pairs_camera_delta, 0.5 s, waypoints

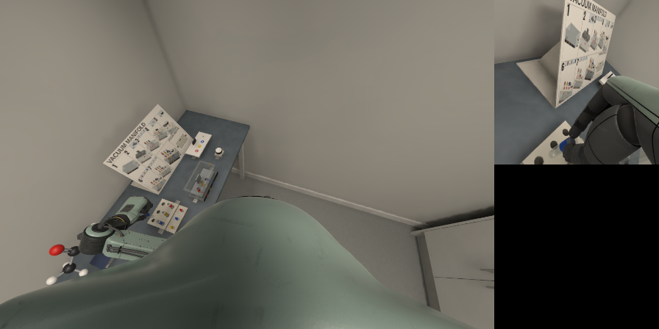R -468 219 752, -1 47 88, 0 -88 47, 3, tips 19 38 148, 22 67 150, 8 53 78, -14 50 70. Base. Camera 1749, 0 -52 -85

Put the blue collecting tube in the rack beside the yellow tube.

position x=+81 y=-93 z=-11 rotation rx=+0.0 ry=-0.3 rz=-0.7 grip=-3 thumb thumb_x=+2 thumb_y=+12 thumb_z=-3 index index_x=+2 index_y=-11 index_z=-4 middle middle_x=+0 middle_y=+2 middle_z=-2 ring ring_x=+0 ring_y=+2 ring_z=-2 | base forward=+0 left=+0 turn_left=+0.0
